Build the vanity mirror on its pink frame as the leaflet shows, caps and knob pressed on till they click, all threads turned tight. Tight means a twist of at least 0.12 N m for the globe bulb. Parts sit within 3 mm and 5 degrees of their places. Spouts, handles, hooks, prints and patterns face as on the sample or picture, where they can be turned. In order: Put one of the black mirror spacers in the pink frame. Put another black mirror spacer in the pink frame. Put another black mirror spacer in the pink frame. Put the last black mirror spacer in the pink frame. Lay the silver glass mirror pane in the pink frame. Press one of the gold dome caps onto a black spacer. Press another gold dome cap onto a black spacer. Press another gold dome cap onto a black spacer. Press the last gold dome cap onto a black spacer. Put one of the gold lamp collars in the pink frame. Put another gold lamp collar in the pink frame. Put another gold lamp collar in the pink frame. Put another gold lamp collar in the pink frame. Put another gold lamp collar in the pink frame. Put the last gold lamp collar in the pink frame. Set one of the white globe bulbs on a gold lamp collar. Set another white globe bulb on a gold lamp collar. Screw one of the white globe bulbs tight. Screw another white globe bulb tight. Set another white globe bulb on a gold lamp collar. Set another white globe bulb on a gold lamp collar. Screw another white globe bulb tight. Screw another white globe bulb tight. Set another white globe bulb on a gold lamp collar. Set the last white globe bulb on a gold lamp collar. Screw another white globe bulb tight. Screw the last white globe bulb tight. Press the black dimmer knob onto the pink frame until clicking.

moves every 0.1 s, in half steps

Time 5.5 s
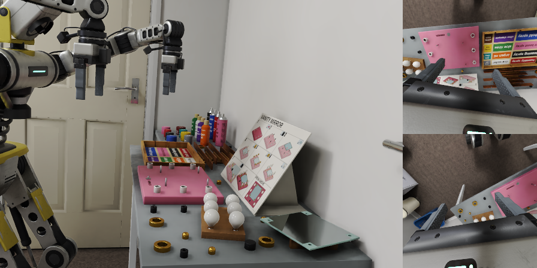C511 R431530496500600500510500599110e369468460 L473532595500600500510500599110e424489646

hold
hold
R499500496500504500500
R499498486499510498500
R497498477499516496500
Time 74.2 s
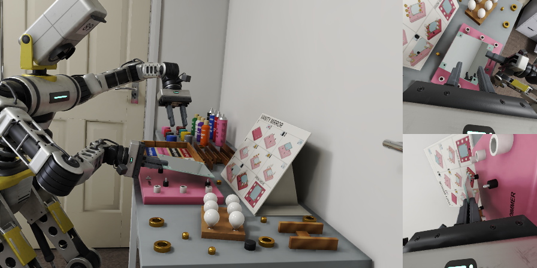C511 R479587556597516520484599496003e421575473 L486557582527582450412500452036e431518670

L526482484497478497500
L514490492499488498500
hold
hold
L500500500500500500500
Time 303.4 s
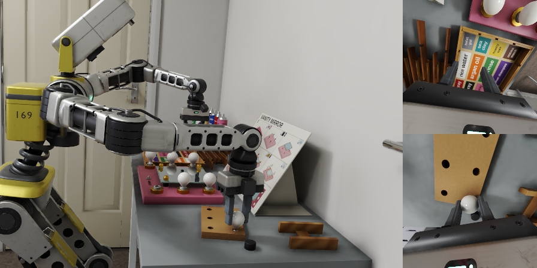C511 R530600481500600500590500544037e463543454 L496581638499600500402499478051e432518670

R498456501500498500500 L470496465500482500500
R491436508500490500500 L454494450500472500500
R481432515500478500500 L444494434500466500500
R465444530500472500500 L438492427500462500500
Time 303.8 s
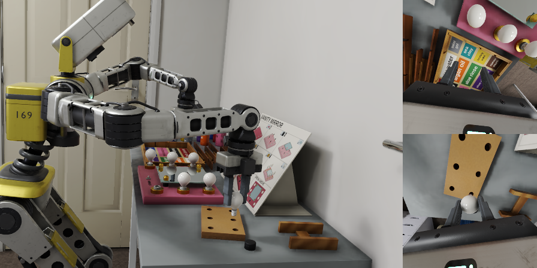C511 R527586484500600500584500554037e462539454 L486580626500600500409500457051e430515670

R450462546500470500500 L437492428500462500500e494474492
R435480560500466500500 L437492428500462500500e499468486
R426494567500462500500 L435492426500460500500
R423498570500462500500 L437492428500460500500
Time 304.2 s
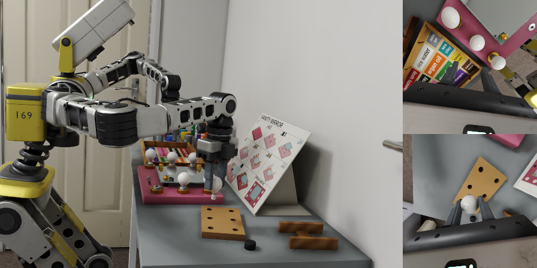C511 R515583495501600500570500572037e459538450 L473579612500600501423501436051e430509668

R421500571501462502500 L438494429498462501500
R421500571500462503500e504496502 L444496437498466501500
R421500571500462503500e509494508 L454502450500472500500
R423498573501462502500e516498513 L472514469500482500500
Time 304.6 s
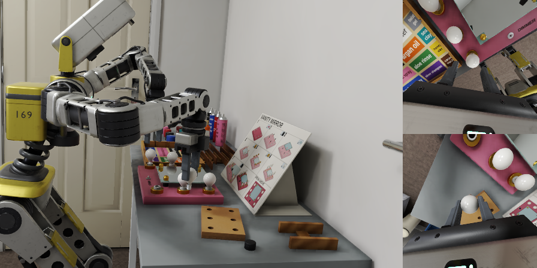C511 R498582510500600499547500588037e459538451 L461578599500600501441501419051e433504662

R423498573501462502500e521500519 L489522486498492501500
R424498572501462502500e526496526 L497520497
R424498569500462500500 L500512500
R434502558500468500500 L502504499500500500500
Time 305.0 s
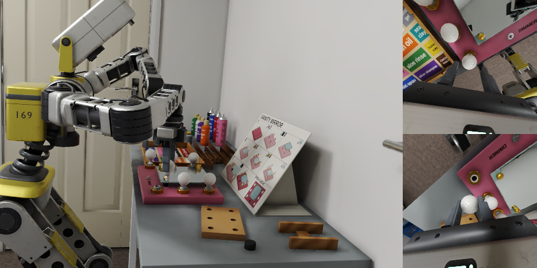C511 R479582528501600499516500599037e465537457 L459582597500600500444500417051e434505661

R450506546501474502500
R471516528501484502500 L500500500
R487524513
R495522504
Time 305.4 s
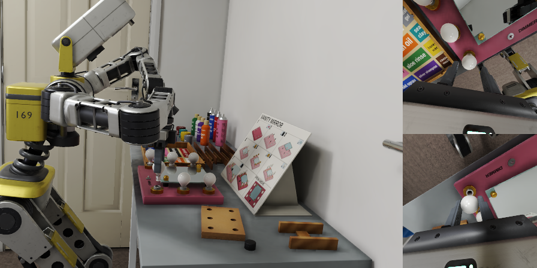C511 R474586533500600500507500600037e469538461 L460582597500600500444500417051e435505661

R498514501
R500508500
hold
R502502499
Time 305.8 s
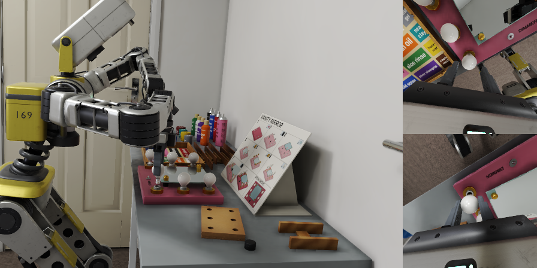C511 R474587533500600500507500600037e469540461 L460582597500600500444500417051e435505661

hold
hold
R500500500
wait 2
R498504501 L501508502
R497508500 L501516502
R497510500 L501526502
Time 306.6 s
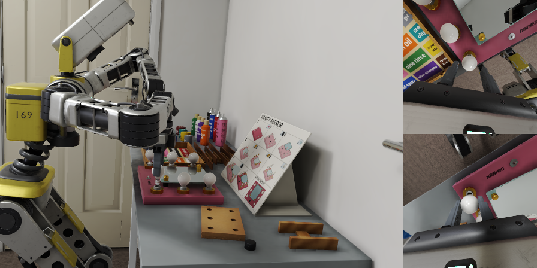C511 R474588533500600500507500600037e469540461 L460584597500600500444500417051e435505661

R500510500 L501530502
R500510500 L498532501
R500510500 L500530500
R500508500 L500520500
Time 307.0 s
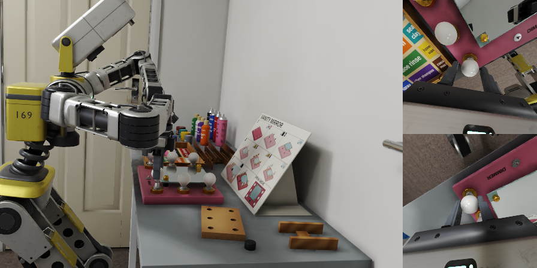C511 R473590533500600500507500600037e469541461 L460590597500600500444500417051e437508660

R500508500 L500512500
R500506500
R500506500
R500504500500498500497
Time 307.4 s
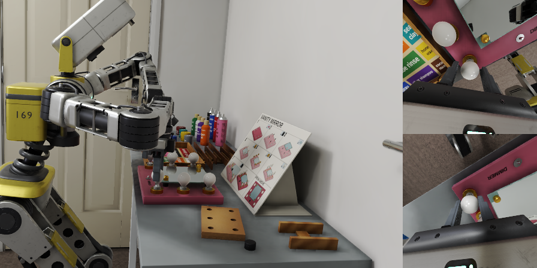C511 R474592533500600500507500600037e468542461 L460592597500600500444500417051e438509660

hold
hold
hold
hold
R500504500500540500500 L500500500500520500484
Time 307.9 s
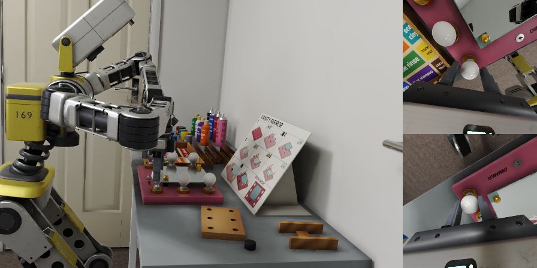C511 R474592533500600500509500600037e469542461 L460592597500600500443500418050e438509660

R500504500500580500500 L500500500500542500500e500502500
R500504500500600500500 L500500500500566500500
R500504500500608500500e500496500 L500500500500586500500
R500504500500612500500 L500500500500594500500
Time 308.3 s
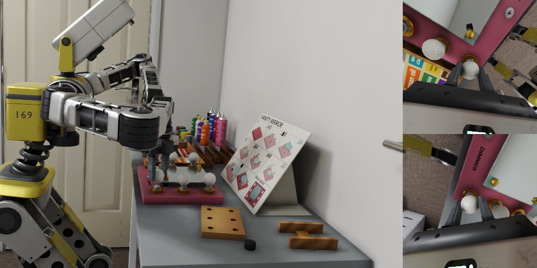C511 R474592533500600500567500574037e469542461 L460592597500600500413500451037e438511661

R500504500500612500500 L500500500500596500500
R500504500500612500500 L500500500500596500500
R500502500500612500500 L500500500500596500500e500508503
R500502500500614500500e500500500 L500500500500596500500
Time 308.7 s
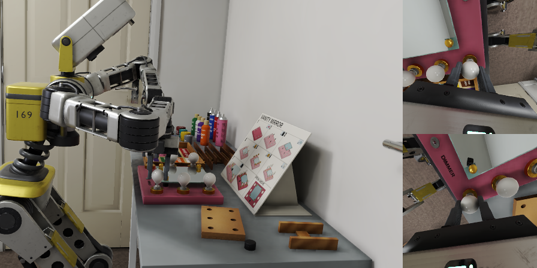C511 R474592533500600500600500490037e468542461 L460592597500600500404500529037e438514662

R500502500500614500500 L500500500498596501500
R500502500500612500500 L500500500498596501500
R500502500500610500500e500498500 L500500500500596500500
R500502500500610500500 L500500500500598500500e502506499
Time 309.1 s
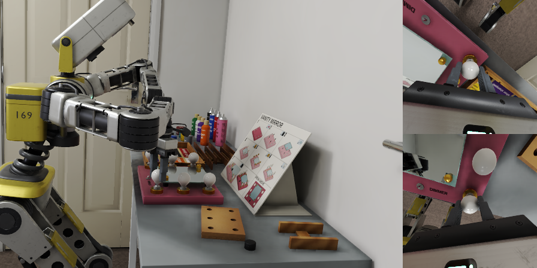C511 R474592533500600500560500420037e468542461 L460592597500600500447500585037e439516663

R500502500500612500500 L500500500500598500500
R500502500500612500500 L500500500500596500500
R500502500500612500500 L500500500500596500500
R500502500500612500500 L500500500500596500500e500504503
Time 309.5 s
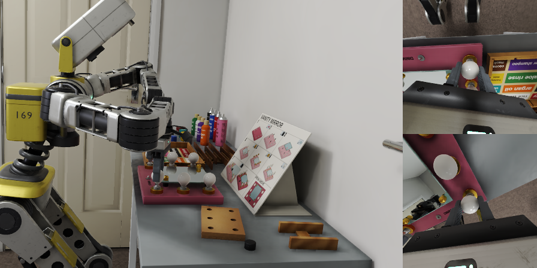C511 R474592533500600500491500400037e468542461 L460592597500600500507500600037e439519664

R498502501500610500500 L500500500500596500500
R498502501500610500500e501494502 L500500500500596500500
R500502500500610500500 L500500500500592500500
R500502500500604500500 L500500500500576500500
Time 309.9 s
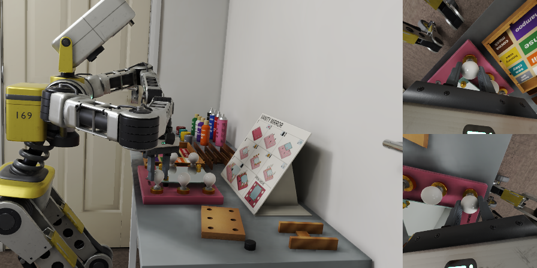C511 R474592533500600500415500447037e468542461 L460592597500600500575500566037e439520664

R500502500500590500500 L500500500500556500500
R498502501500556500500 L500500500500530500500
hold
hold
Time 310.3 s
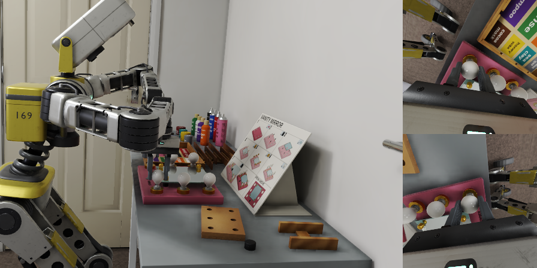C511 R474592533500600500402500479037e468542461 L460592597500600500586500550037e439521665

hold
R500502500500454500511 L500500500500458500511e499488498
R500502500500408500500 L500500500500416500500
R500500500500388500500 L500500500500398500500
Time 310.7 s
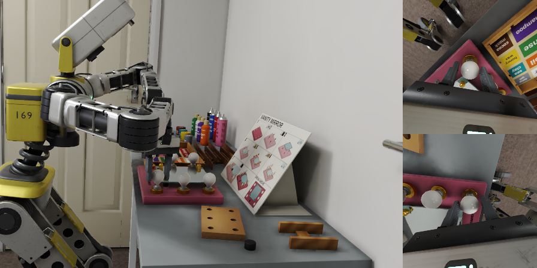C511 R474592533500600500414500448048e468542461 L460592597500600500567500574048e439520664

R500498500500388500500 L500500500500392500500
R500500500500388500500e500494500 L500500500500390500500e499488496
R500500500500388500500 L500500500500390500500
R500500500500390500500 L500500500500388500500
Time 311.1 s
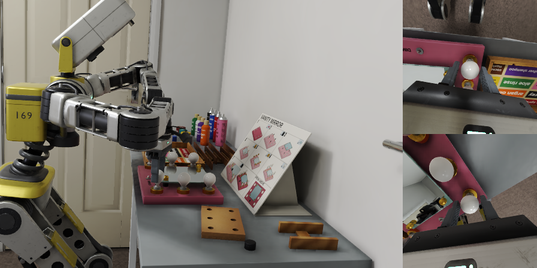C511 R473592533500600500491500400048e468542461 L460592597500600500483500598048e439518664

R500500500500390500500 L500500500500388500500e499486496
R500500500500388500500 L500500500500388500500
R500500500500388500500 L500500500500388500500
R500500500500390500500 L500500500500390500500e497486497
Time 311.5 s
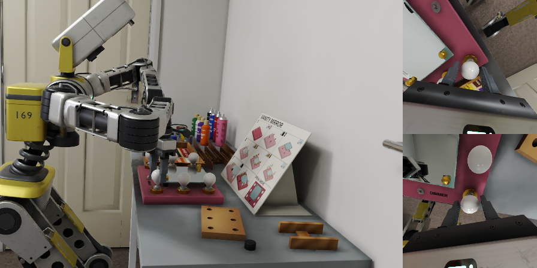C511 R473592533500600500560500420048e468542461 L460592597500600500421500561048e439516663

R500500500500390500500 L500500500500390500500
R500500500500388500500e500496500 L500500500500388500500
R500500500500388500500 L500500500500388500500
R500500500500388500500 L500500500500390500500e498484491
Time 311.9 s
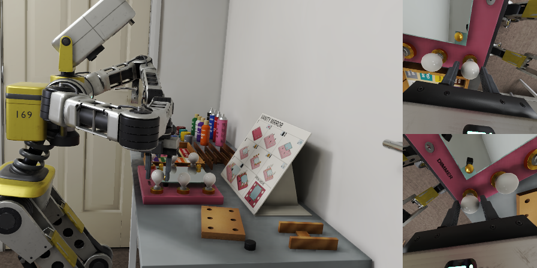C511 R473592533500600500599500490048e469542461 L460592597500600500401500483048e438513662

R500500500501390502500 L500500500500390500500
R500500500501390502500e499498498 L500500500500388500500
R500500500500388500500 L500500500500388500500
R500500500500388500500 L500500500501390502500
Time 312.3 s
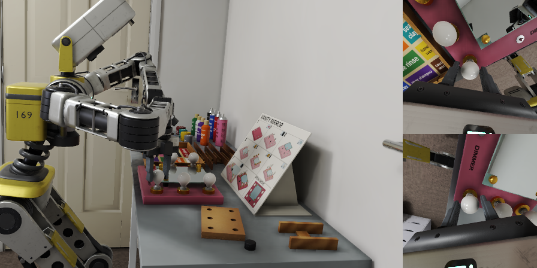C511 R473592533500600500567500574048e468542461 L460592597500600500455500411048e438509660

R500500500500388500500 L500500500503390500500e498478488
R500500500500390500500 L500500500502388499500
R500500500500390500500e500494497 L499500498500388500500
R500500500500388500500 L500500500500388500500
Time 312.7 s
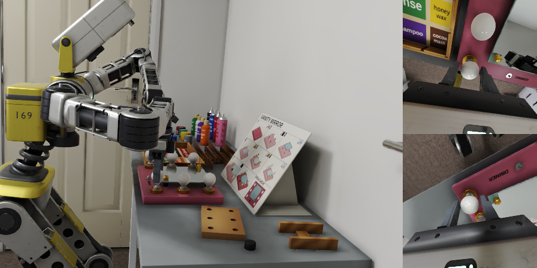C511 R473592533500600500491500600048e469542461 L460592597499600500535500406048e437506658

R500500500500388500500 L500500500502390499500e497476487
R500500500500388500500 L500500500502390499500
R500500500500390500500 L500500500500390500500
R500500500500390500500 L500500500500394500500e495476484
